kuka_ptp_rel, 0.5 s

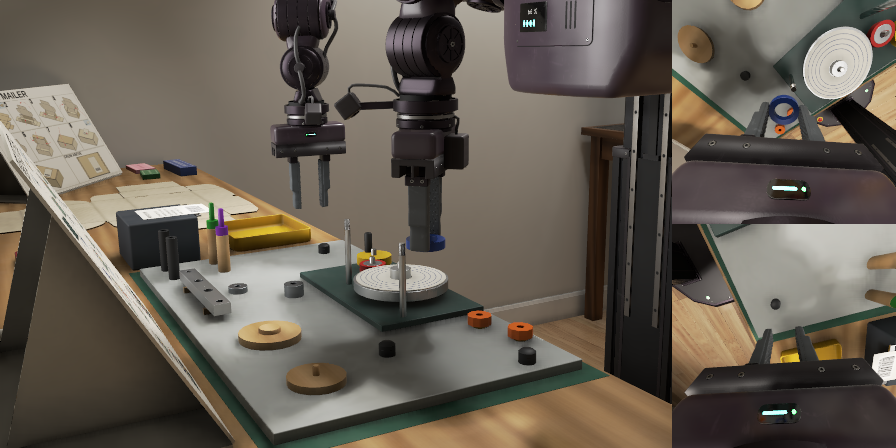R joints 109 60 -124 120 -69 -1 68, 394 -261 94, 0 0 -100, 98 -18 0, 32. L joints 106 39 -115 115 -72 5 120, 420 146 125, 1 0 -100, -70 -71 -1, 42. Torso joints 696. Base. Camera 861 902 342, -39 -89 -23, -91 41 -3

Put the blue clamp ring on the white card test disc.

R: PTP_REL {A1 -0.05, A2 -0.03, A3 -0.03, A4 0.01, A5 0.06, A6 -0.08, A7 0.03}
L: PTP_REL {A1 -4.09, A2 -15.98, A3 1.44, A4 -4.08, A5 2.99, A6 -1.28, A7 12.23}
L: GRIP(31.0)
